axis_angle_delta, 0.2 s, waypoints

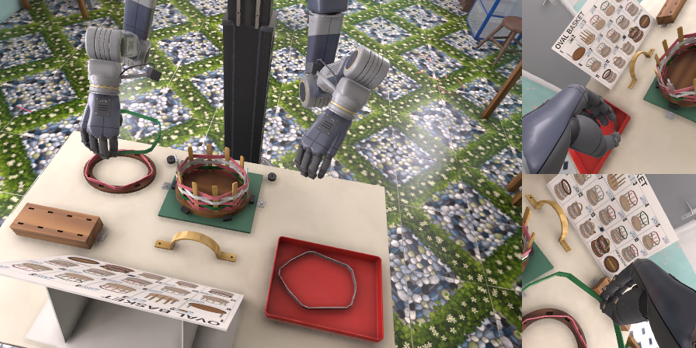R 465 -224 180, 6 -17 -98, 96 28 1, 0, tips 15 41 123, 21 52 126, 4 54 125, -12 47 122, -28 50 109. L 435 236 218, 0 0 -100, -86 51 0, 18, tips 15 -31 124, 21 -63 125, 4 -63 125, -13 -64 122, -28 -65 110. Base. Camera 977 170 813, -63 -5 -77, -16 98 7

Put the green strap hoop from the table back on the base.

right position: 0.5 5.2 0.0; rotation: 0.18 -0.98 0.00 0.9; thumb: 0.2 1.4 -0.6; index: -0.1 -1.0 -0.4; middle: 0.1 -0.4 -0.2; ring: 0.0 0.0 0.0; little: 0.0 0.0 0.0
left position: 0.0 0.0 0.0; gripper: 1.7; thumb: 0.0 0.0 0.0; ring: 0.0 0.0 0.0; little: 0.0 0.0 0.0
base: 0.0 0.0 0.0
